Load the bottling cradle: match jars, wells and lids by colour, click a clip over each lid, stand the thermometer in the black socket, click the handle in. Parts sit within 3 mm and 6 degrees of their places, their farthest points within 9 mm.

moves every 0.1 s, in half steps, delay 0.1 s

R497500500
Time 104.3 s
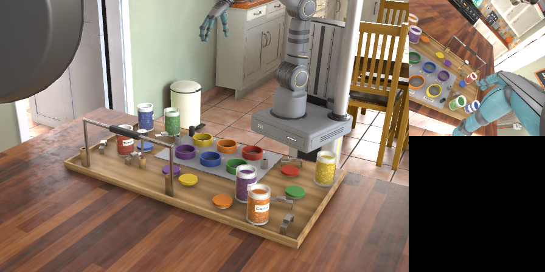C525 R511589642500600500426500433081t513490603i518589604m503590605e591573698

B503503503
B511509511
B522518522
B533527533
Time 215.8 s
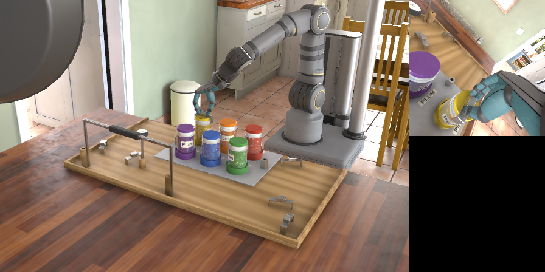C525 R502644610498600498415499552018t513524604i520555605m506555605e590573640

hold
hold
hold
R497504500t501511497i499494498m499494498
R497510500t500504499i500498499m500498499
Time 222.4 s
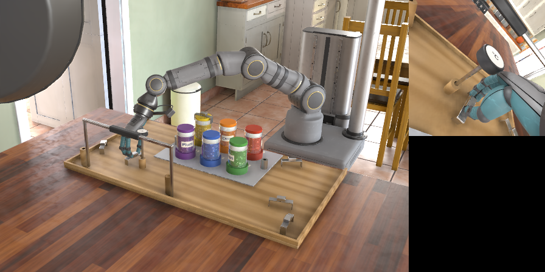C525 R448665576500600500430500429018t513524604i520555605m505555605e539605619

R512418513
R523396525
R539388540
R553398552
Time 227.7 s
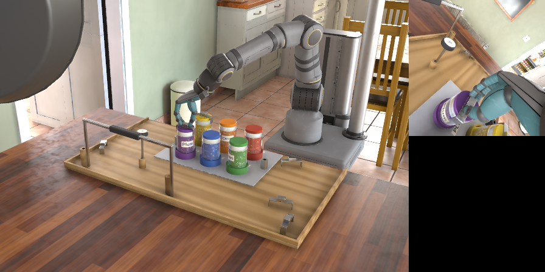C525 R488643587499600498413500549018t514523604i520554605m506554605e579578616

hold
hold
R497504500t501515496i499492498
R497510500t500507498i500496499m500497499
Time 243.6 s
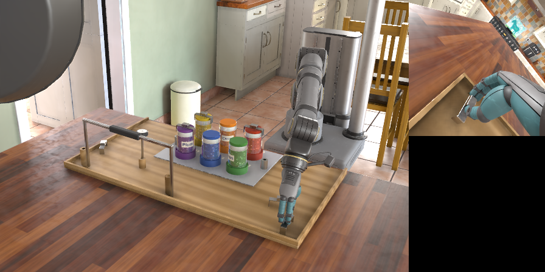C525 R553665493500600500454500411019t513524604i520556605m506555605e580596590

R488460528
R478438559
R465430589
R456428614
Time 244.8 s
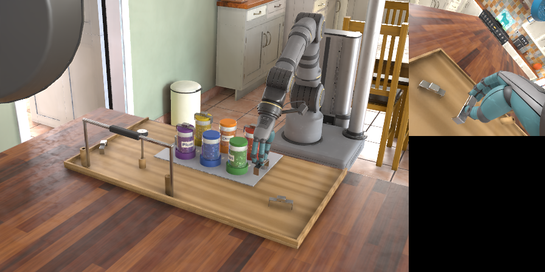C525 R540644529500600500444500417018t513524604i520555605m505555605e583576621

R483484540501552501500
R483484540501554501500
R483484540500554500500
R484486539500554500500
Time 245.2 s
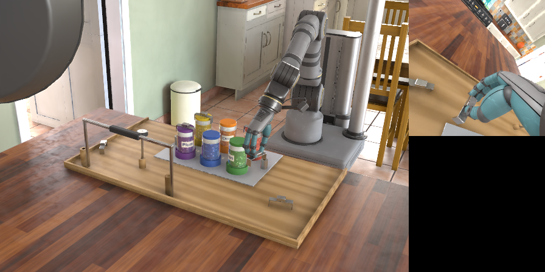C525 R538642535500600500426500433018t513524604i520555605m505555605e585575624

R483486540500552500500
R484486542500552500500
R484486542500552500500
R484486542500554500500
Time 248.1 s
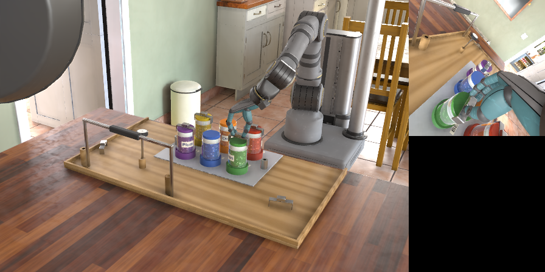C525 R527642564499600497414501550018t513524604i520555605m505555605e585575622

R500522500
R500522500
R500526500
hold
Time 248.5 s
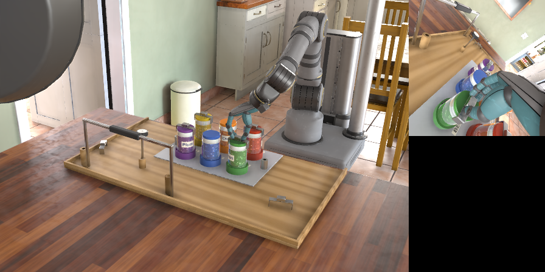C525 R527643564499600497414501550018t513524604i520555605m505555604e585575622

hold
R499516499
R499506499
R499496499
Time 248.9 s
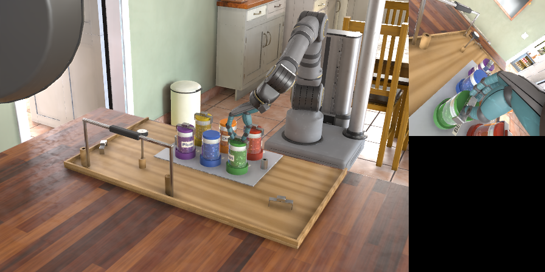C525 R527644564499600497414501550018t513524604i520555605m505555604e585575622

R500488500
R500486500
hold
R499490501
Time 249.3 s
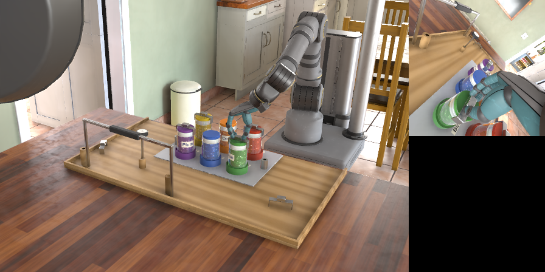C525 R527643563500600498414501550018t513524604i520555605m505555605e585575622

hold
hold
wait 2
R499506499t501511497i499494498m500494498
R499512499t500504499i500498499m500498499
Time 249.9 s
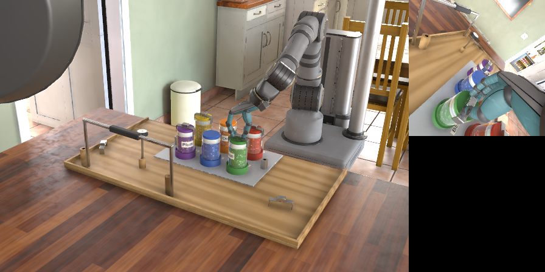C525 R527642564500600498414501550018t513524604i520555605m505555605e585575622

Rt500499500i500501500m500501500
R499506501t500499500i500502500
Rt500499500i500502500m500502500
R500498500t500498500i500503500m500503500
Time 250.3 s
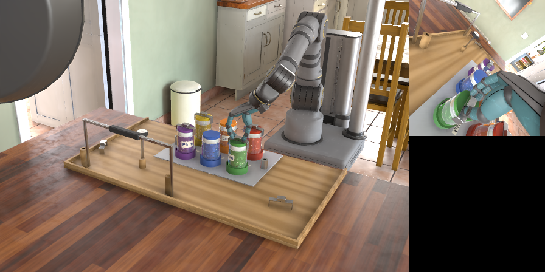C525 R527644563499600498414501550022t513522604i520557605m505556605e585575622

R502480496500498500500t500494500i500505500m500506500
R506464486t500492500i500505500
R522464456500494500500t500495500i500504500m500504500
R538478424501490499500
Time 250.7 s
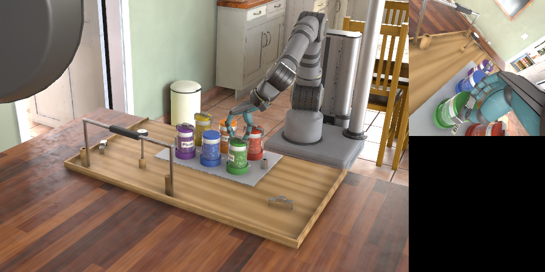C525 R528641563499600497413501550032t513517604i520561605m505562605e585575622

R552504397501486499500
R560524385501484499500
R563536382500484500500
R563540382500484500500
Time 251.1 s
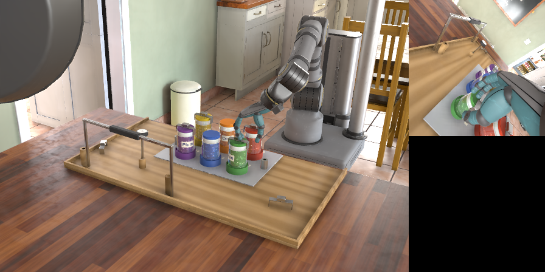C525 R533639552500600498411501546036t512515604i520563605m505563605e584578614

R563542382500484500500
R561544384501484499500
R558552389501484499500
R554560399500486500500
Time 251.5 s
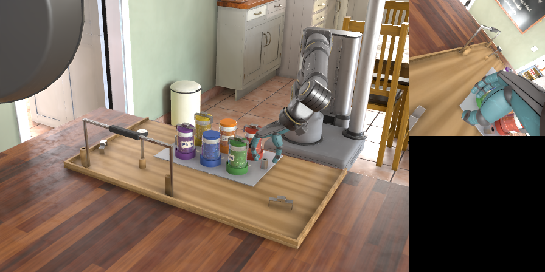C525 R545646530500600499407500537036t512515604i520563605m505564605e585586600

R541562424500488500500
R526558452
R512542475
R503522492500498500500
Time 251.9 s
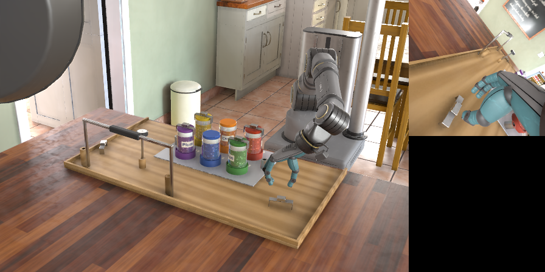C525 R552656517500600500405500530036t512515604i520563605m505564605e587596589

hold
hold
R499500501
hold
R499508501500496500500
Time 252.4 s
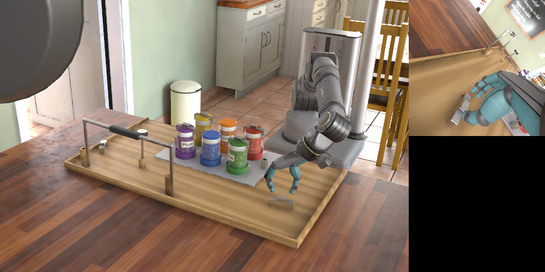C525 R553659516500600500404500529036t512515604i520563605m505564605e587598587

R499520501500490500500
R499530501500488500500t500501500
R499534501t501506500i499498500m500498500
R499526501t500502500
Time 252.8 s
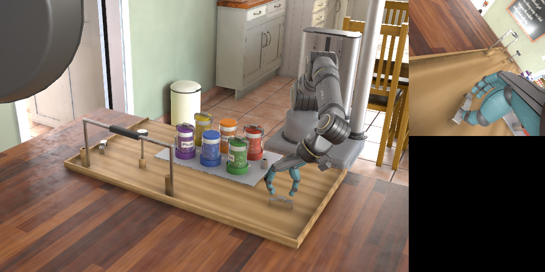C525 R553661516500600500404500527036t512515604i520563605m505564605e587597588

R499516501t500503500m500499500
Rt500508498i500496499m500496499
Rt500501500i501500500m500499500
Rt500505499i500498500m500498500
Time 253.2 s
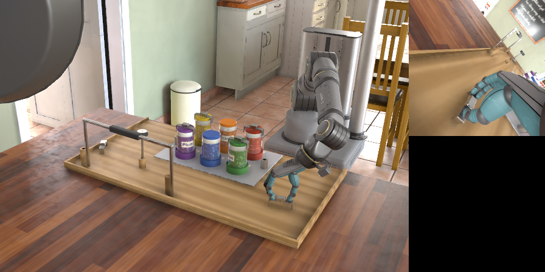C525 R553665516500600500403500524028t513520604i520561605m505561605e587598587

Rt501508498i499495499m500496499
Rt501513497i499493499m500493498
hold
R496488504t501510497i500494499m500494499
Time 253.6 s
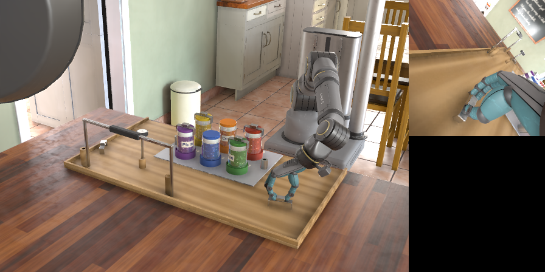C525 R553665516500600500403500524020t513526603i519558604m505558604e587598587

R493468507500502500500t501511497i500493499
R481446523500506500500m500494499
R464426544500508500500t501512497m500493498
R448418567500512500500i499493499
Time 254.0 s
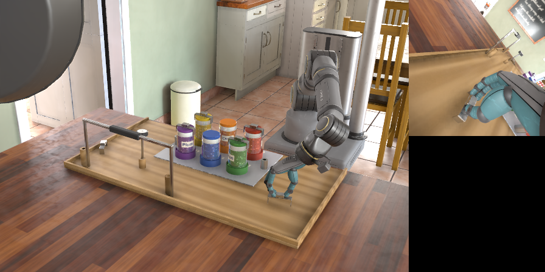C525 R553662516500600500403500524019t513526603i520557605m505557605e587596589

R433420584500514500500
R427428595500514500500
R422436602500514500500t501513496i499493498m499493498
R421442603500514500500
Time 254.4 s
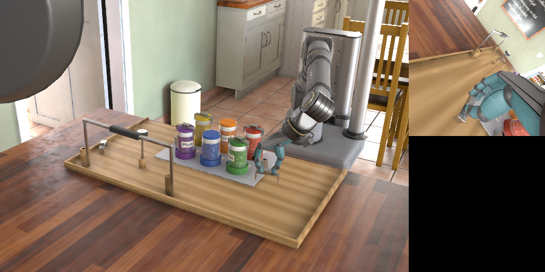C525 R543649528500600500405500531019t513526604i520557605m506557605e585587598

R419446604500514500500
R418452606501514499500
R416454607501514499500
R416458607501514499500
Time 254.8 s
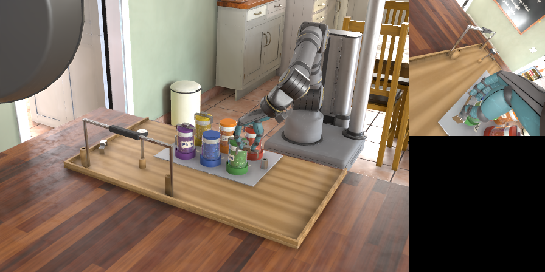C525 R531640544500600500408500538018t513526604i520557605m505557605e583580610

R415462608500514500500
R415472608500514500500
R418486609501514501500
R428506593501512501500
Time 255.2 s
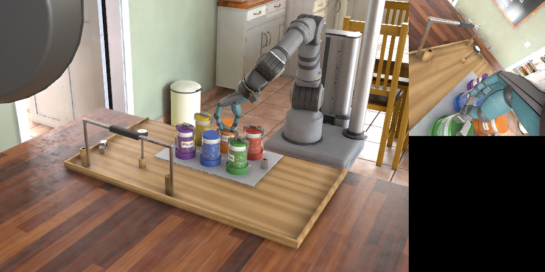C525 R519634559500600500410501544018t513526604i520557605m505557605e582577619

R448526567501510501500
R469532540500506500500
R485524519500504500500
R494512508
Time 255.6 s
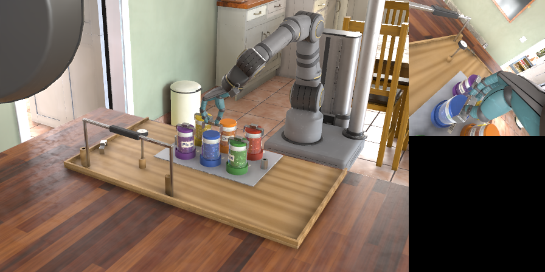C525 R508636574500600500414500550018t513526604i520557605m505557605e581576623

hold
hold
hold
R501500499499502501500
R503498497497502503500
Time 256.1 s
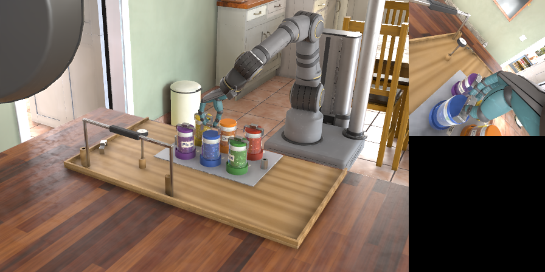C525 R507638575500600500414500551018t513526604i520557605m505557605e581576623

R503500497496502504500
R501502499
R500508500
R500514500
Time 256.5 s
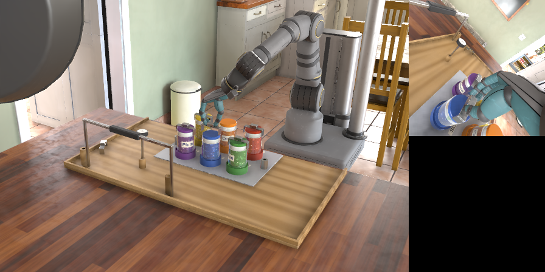C525 R508638575498600498415499552018t513526604i520557605m505557605e582575623

R500520500
R500524500
R500524500
R499524499
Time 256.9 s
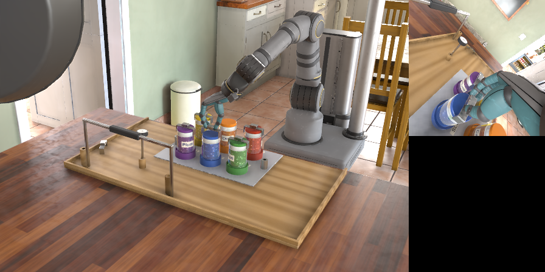C525 R508641575498600498415499552018t513526604i520557605m505557605e582575623

R499524499
R497522500
R499522501
R499524501
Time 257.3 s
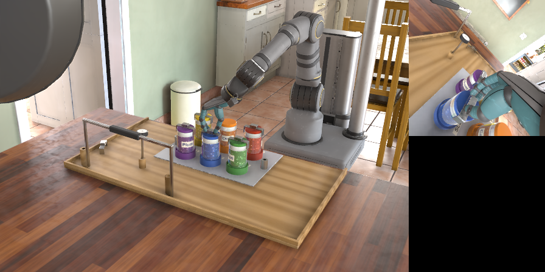C525 R508643575498600498415499552018t513526604i520557605m505557605e581576622

R497524500
hold
R497516500
R499506499
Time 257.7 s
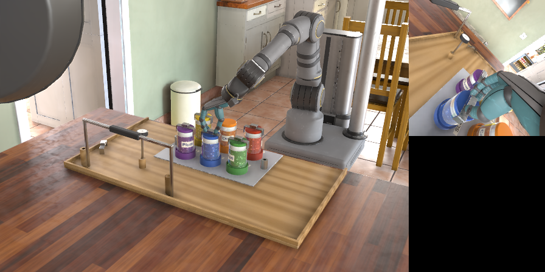C525 R508644575497600497415499552018t513525604i520556605m505556604e581576622

R499496499
R499488499
R500486500
R499486501
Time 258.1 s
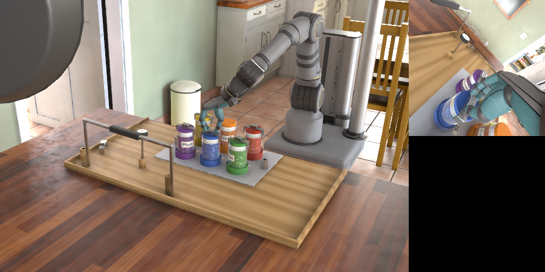C525 R508643575498600498415500552019t513526604i520557605m505557605e581576622

hold
hold
hold
hold
R500504500t500507498i500496499m500496499
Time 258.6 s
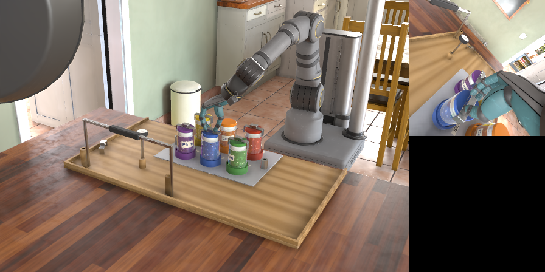C525 R508642575498600498415499552019t513526604i520557605m505557605e581576623

R500510500t500499500i500499500m500499500
R500512500i500501500m500501500
Rt500499500i500502500m500502500
Rt500498500i500503500m500503500
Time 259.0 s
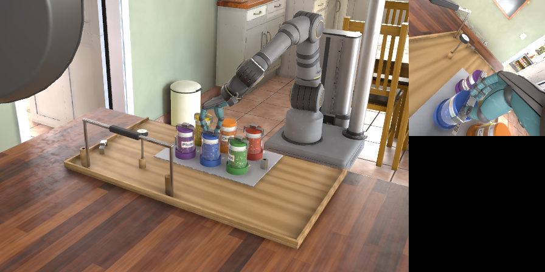C525 R508643575498600498415499552021t513524604i520558605m505558605e581576622

R499500499t500498500i500503500m500503500
R499486499t500493500i500504500m500506500
R497470500m500506500
R499458501t500495500i500503500m500503500
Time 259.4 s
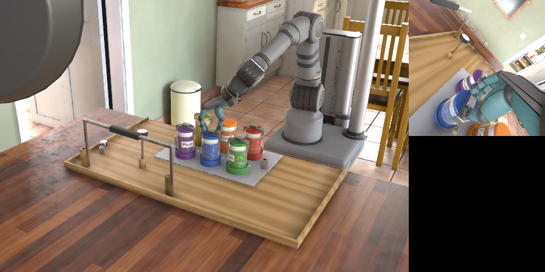C525 R508643575498600498415499552030t513519604i520562605m505563605e581576622

R499456501t500497500
R500468500m500499500
hold
hold
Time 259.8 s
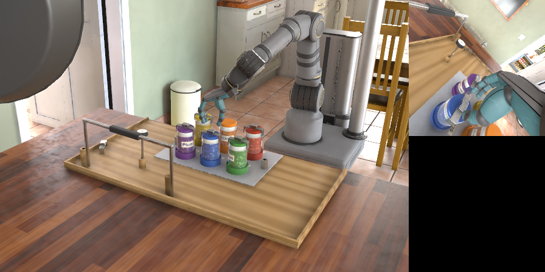C525 R508637575498600498415499552036t513516604i520564605m505564605e582575624

hold
hold
hold
B500494500
B500483500
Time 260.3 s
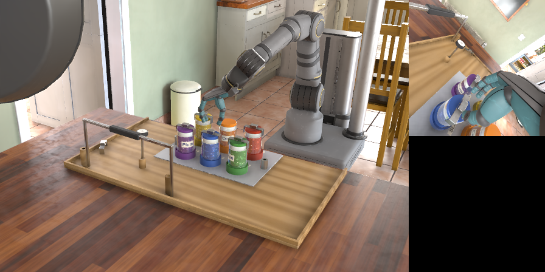C525 R508636575498600498415499552036t513515604i520564605m505564605e582575624

B500470500
B500458500
B501448499
B501441499
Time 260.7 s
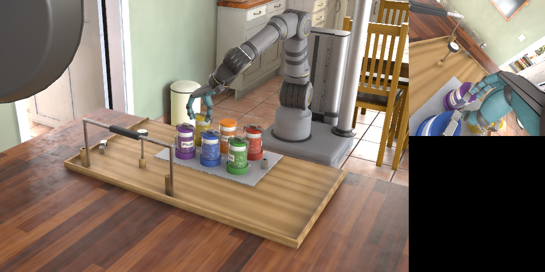C525 R499636580498600498415499552036t513515604i520564605m505564605e573575629

B501435500
B500432500
B500432499
B500434499
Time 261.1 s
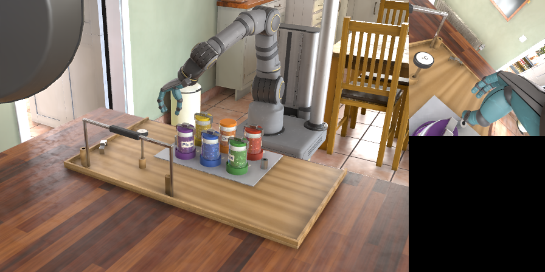C525 R473636595498600498415499552036t513515604i520564605m505564605e550575642

B501438500
B501445500
B501455500
B500465500
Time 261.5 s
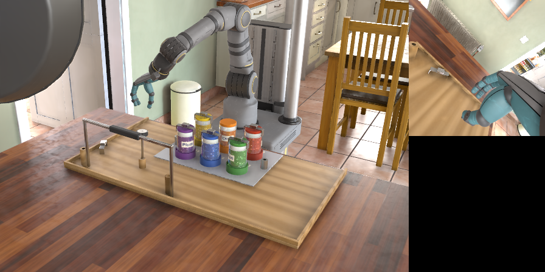C525 R451636608498600498415500552036t513515604i520564605m505564605e528575655

B500477500
B500489499
hold
hold
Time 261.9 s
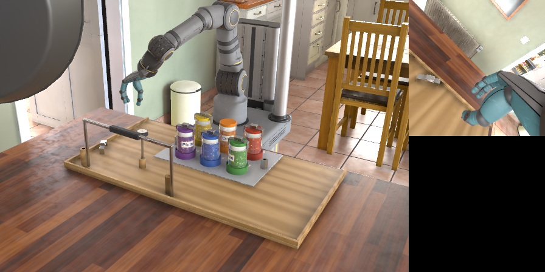C525 R444636612498600498415500552036t513515604i520564605m505564605e519575661

hold
hold
R482512489500490500500t500502500i500498500m500498500
R464524476501478499500t500501500i500499500m500499500
